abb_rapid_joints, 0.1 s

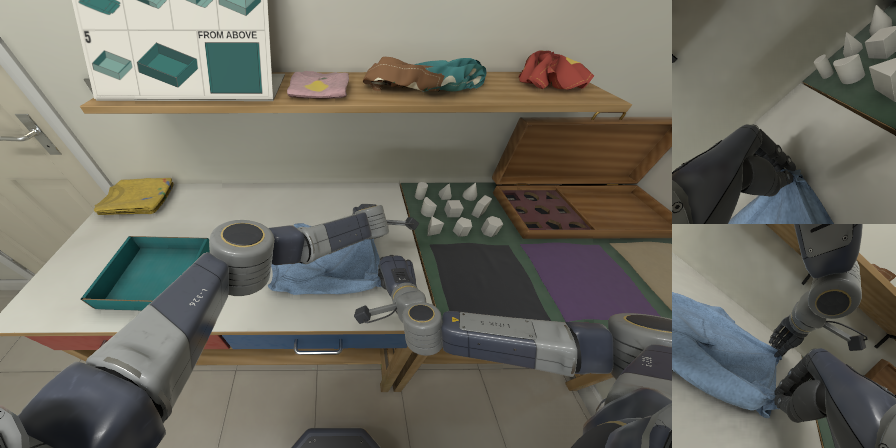R joints 52 61 -125 108 -22 -62 100, 502 -124 849, 46 4 -89, 88 7 46, 0, tips 14 40 124, 19 50 125, 4 48 126, -13 47 122, -27 49 109. L joints -17 73 -98 31 40 -45 72, 680 -108 833, 17 -1 -98, -98 7 -17, 0, tips 12 -39 125, 23 -49 125, 3 -52 126, -12 -47 122, -28 -49 109. Torso joints 582. Base. Head 0 46. Camera 115 -2 1445, 69 0 -72, 0 -100 0
T_ROB_R: MoveAbsJ [52.5,61.2,-125.3,107.9,-21.9,-61.9,99.9], vmax, fine, tool0;
T_ROB_R: g_MoveTo 0.0;
T_ROB_R: Set_thumb [13.9,40.2,123.9];
T_ROB_R: Set_index [18.6,49.8,125.3];
T_ROB_R: Set_middle [4.3,48.1,125.9];
T_ROB_R: Set_ring [-12.7,46.7,122.0];
T_ROB_R: Set_little [-27.3,49.3,109.4];
T_ROB_L: MoveAbsJ [-16.9,72.6,-97.9,30.7,39.9,-45.1,72.3], vmax, fine, tool0;
T_ROB_L: g_MoveTo 0.0;
T_ROB_L: Set_thumb [12.4,-39.2,124.9];
T_ROB_L: Set_index [22.9,-48.5,125.2];
T_ROB_L: Set_middle [2.8,-51.9,126.4];
T_ROB_L: Set_ring [-12.5,-47.4,121.9];
T_ROB_L: Set_little [-27.5,-48.8,109.4];
Set_torso [582.5];
Set_base [0.0,0.0,0.0];
Set_head [-0.1,45.8];

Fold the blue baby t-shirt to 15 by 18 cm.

T_ROB_R: MoveAbsJ [51.1,61.5,-123.5,104.5,-19.1,-59.4,99.1], vmax, fine, tool0;
T_ROB_R: Set_thumb [17.9,60.9,114.8];
T_ROB_R: Set_index [19.6,35.4,119.1];
T_ROB_R: Set_middle [4.9,41.1,121.9];
T_ROB_R: Set_little [-27.4,49.2,109.4];
T_ROB_L: MoveAbsJ [-16.8,72.6,-97.9,30.8,39.9,-45.1,72.3], vmax, fine, tool0;
T_ROB_L: Set_thumb [17.3,-64.3,114.7];
T_ROB_L: Set_index [19.7,-35.9,119.5];
T_ROB_L: Set_middle [4.7,-44.0,122.2];
T_ROB_L: Set_ring [-12.5,-47.9,121.8];
T_ROB_L: Set_little [-27.5,-49.4,109.3];
Set_base [0.0,0.1,0.0];
Set_head [0.0,45.7];
